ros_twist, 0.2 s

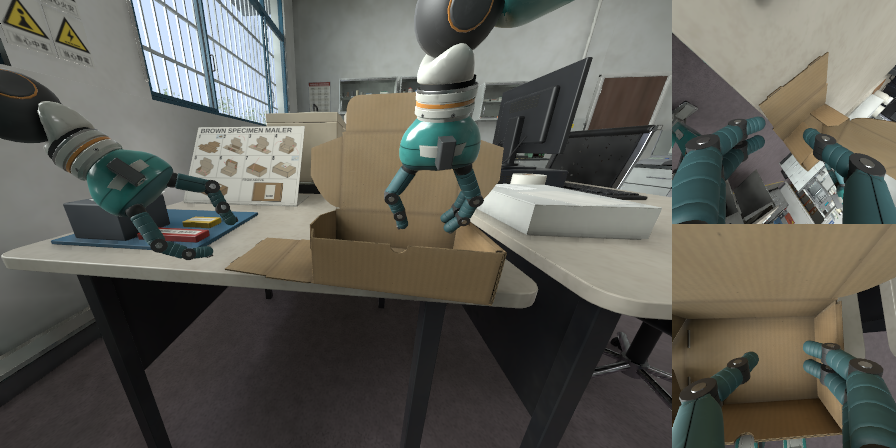R 527 -89 83, 34 -10 -94, -8 -99 7, 49, tips 0 -37 147, 12 29 146, -12 29 147. L 478 230 64, 28 -66 -69, 70 -35 62, 41, tips 0 30 145, 12 -28 147, -12 -29 147. Base. Head 7 18. Camera 186 11 183, 94 11 -31, 12 -99 0

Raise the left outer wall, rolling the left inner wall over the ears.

right_twist: {linear: {x: -0.007, y: -0.145, z: 0.069}, angular: {x: 0.30, y: 0.06, z: 0.03}}
right_gripper: {position: 0.042}
right_thumb: {thumb_x: 0.000, thumb_y: 0.008, thumb_z: -0.002}
right_index: {index_x: 0.000, index_y: 0.000, index_z: 0.000}
right_middle: {middle_x: 0.000, middle_y: 0.000, middle_z: 0.000}
left_twist: {linear: {x: 0.094, y: 0.020, z: -0.001}, angular: {x: 0.73, y: -0.57, z: -0.63}}
left_gripper: {position: 0.042}
left_thumb: {thumb_x: 0.000, thumb_y: 0.000, thumb_z: 0.000}
left_index: {index_x: 0.000, index_y: -0.005, index_z: 0.000}
left_middle: {middle_x: 0.000, middle_y: 0.000, middle_z: 0.000}
cmd_vel: {linear: {x: 0.000, y: 0.000}, angular: {z: 0.00}}
head: {pan: 0.00, tilt: 0.00}
